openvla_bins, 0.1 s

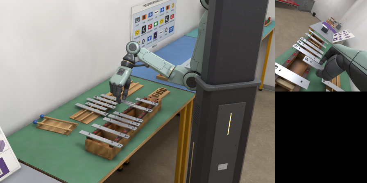R -82 40 1866, -5 91 42, -54 33 -78, 9, tips 20 36 149, 21 74 150, 8 54 76, -14 51 68. Base. Camera 994, 3 -90 -44

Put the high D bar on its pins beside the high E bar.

143 133 125 128 128 128 0 128 128 128 128 128 128 128 128 128 128 128 128 128 128 128
